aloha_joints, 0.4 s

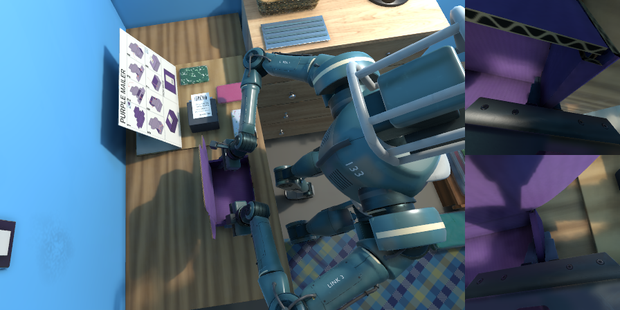R joints 59 42 -87 117 -149 78 -99, 456 -141 810, 51 -1 -86, -1 -100 0, 10. L joints 89 27 -121 113 -138 65 -76, 459 92 807, 50 -1 -87, 1 100 0, 9. Torso joints 377. Base. Camera 407 212 1822, -1 -35 -94, -99 15 -5
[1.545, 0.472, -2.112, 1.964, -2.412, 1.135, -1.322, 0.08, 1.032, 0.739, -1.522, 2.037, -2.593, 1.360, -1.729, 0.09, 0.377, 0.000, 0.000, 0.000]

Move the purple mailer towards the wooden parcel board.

[1.545, 0.478, -2.114, 1.964, -2.409, 1.127, -1.329, 0.29, 1.030, 0.736, -1.526, 2.035, -2.606, 1.364, -1.723, 0.29, 0.377, 0.000, 0.000, 0.000]
